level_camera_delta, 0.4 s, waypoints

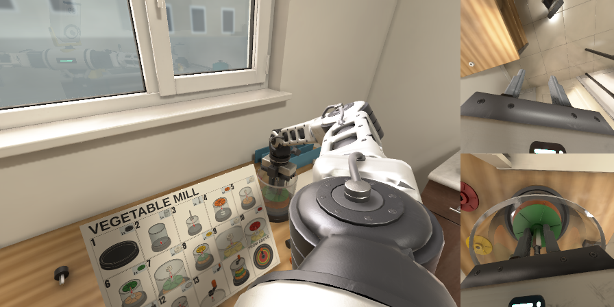R 168 500 625, 1 100 0, 73 0 -68, 25. L -392 237 -166, 0 100 0, 4 0 -100, 49. Base. Head -62 29. Camera 1376, 0 49 87, 100 0 0

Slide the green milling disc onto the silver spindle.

R500500500500500500513 L500500500501499499500 B500500500
